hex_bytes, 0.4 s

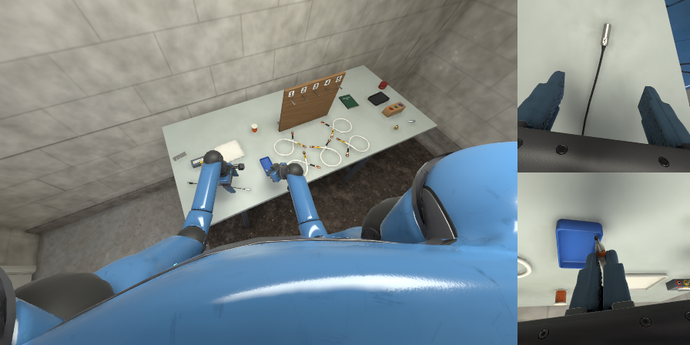R 63 835 446, -38 82 42, -71 3 -71, 8. L -127 821 379, 26 97 -2, -11 1 -99, 82. Camera 909, 0 88 47, 100 0 0

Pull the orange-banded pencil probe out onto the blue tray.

7C65E28EAA22844BD8FFE7E18057D2800800800006
